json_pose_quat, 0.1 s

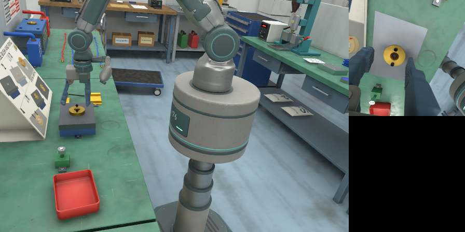R 475 -195 107, -4 1 -100, -98 18 4, 72. Camera 677 834 620, -45 -76 -47, -88 45 12
{"arm": {"position": [0.475, -0.195, 0.107], "rotation": [0.012, 0.640, -0.768, -0.015], "gripper": 0.072}}

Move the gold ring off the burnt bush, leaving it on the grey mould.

{"arm": {"position": [0.475, -0.195, 0.104], "rotation": [0.012, 0.643, -0.766, -0.015]}}
